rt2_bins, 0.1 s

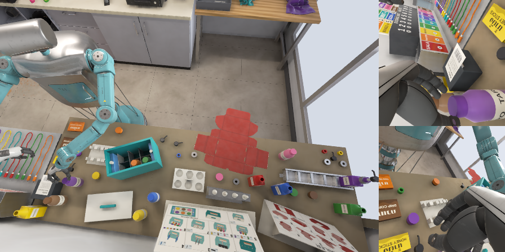R 501 -220 262, -1 1 -100, -38 93 1, 16, tips 15 31 124, 21 62 125, 4 62 125. L 631 -71 165, 54 -3 -84, -2 100 -6, 45, tips 15 -17 125, 21 -77 126, 4 -77 125. Base. Camera 795 654 1205, -38 3 -93, 9 100 -1

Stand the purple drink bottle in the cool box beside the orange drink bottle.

0 128 128 128 128 128 128 211 128 128 128 128 128 128 128 128 128 128 128 123 128 128 128 128 128 128 128 128 128 128 128 128 128 128 128 128
